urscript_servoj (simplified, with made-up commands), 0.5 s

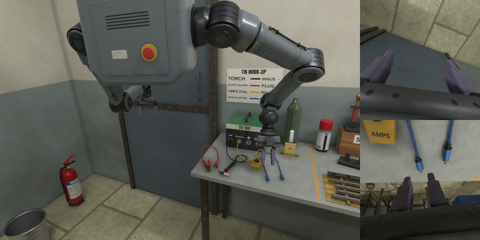R joints 45 59 -87 82 -73 -10 -72, 264 -433 834, -41 -2 -91, 6 -100 0, 30. L joints 25 2 8 74 -12 -99 3, 568 298 943, 0 0 -100, 0 100 0, 94. Torso joints 658. Base. Camera -659 -318 1379, 89 29 -34, 29 -96 -6
right: servoj([0.7803, 1.0265, -1.5222, 1.4266, -1.2822, -0.1687, -1.2485])
right: rq_move(174)
left: servoj([0.4304, 0.0311, 0.1448, 1.2983, -0.2038, -1.7321, 0.0565])
left: rq_move(0)
set_torso([0.658])
set_base([0.000, 0.000, 0.0000])

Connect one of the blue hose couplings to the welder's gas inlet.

right: servoj([0.7080, 0.9595, -1.5507, 1.2991, -1.1743, -0.1692, -1.3148])
